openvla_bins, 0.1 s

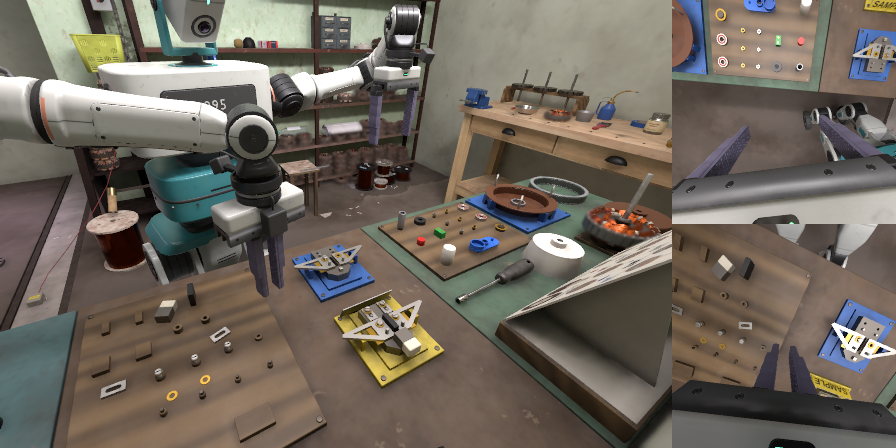R -113 102 531, -2 85 52, 72 -35 60, 19. L 148 -241 839, -3 86 52, -74 33 -59, 128. Base. Camera 444, 2 -85 -52

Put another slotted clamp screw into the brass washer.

117 137 117 128 128 128 38 128 128 128 128 128 128 255 128 128 128
